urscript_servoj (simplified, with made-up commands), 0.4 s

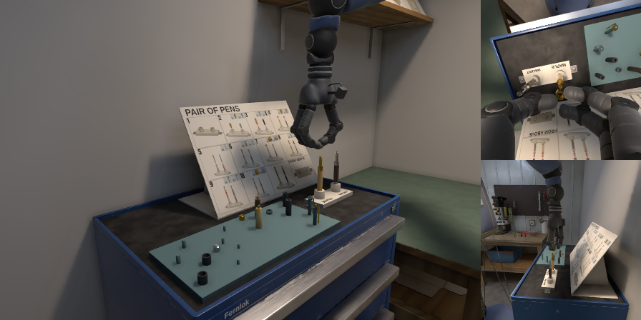R joints 123 52 -129 120 -71 11 87, 653 -347 154, 0 0 -100, 41 91 0, 4, tips 0 -16 159, 15 13 161, -15 8 159. Torso joints 820. Base. Camera 304 400 312, 62 -75 -23, -77 -63 -2
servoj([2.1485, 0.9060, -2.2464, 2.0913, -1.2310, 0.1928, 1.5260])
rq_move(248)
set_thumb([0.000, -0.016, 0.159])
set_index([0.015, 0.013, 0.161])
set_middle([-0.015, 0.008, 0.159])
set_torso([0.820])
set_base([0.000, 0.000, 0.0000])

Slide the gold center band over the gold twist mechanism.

servoj([2.1366, 0.9070, -2.2474, 2.0938, -1.2255, 0.1805, 1.5287])
rq_move(255)
set_thumb([0.000, -0.014, 0.157])
set_index([0.015, 0.009, 0.159])
